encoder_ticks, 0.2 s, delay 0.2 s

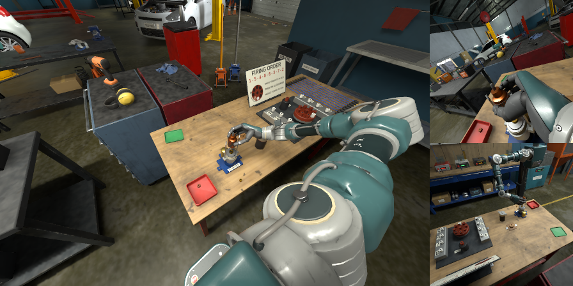R joints 52 92 -100 86 28 56 109, 409 -392 1044, 15 91 -37, 98 -11 15, 36, tips 15 22 124, 21 72 125, 3 74 125, -12 71 122, -28 71 109. Torso joints 833. Base. Head -38 50. Camera 113 -55 1550, 50 -39 -77, -62 -79 0
2644,3094,906,3024,2364,2683,3290,36,15,22,124,21,72,125,3,74,125,-12,71,122,-28,71,109,833,0,0,2048,1615,2617

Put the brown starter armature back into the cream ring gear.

2640,3093,904,3022,2366,2682,3279,21,18,50,115,20,57,121,4,65,122,-12,66,121,-28,71,109,833,0,0,2048,1617,2617
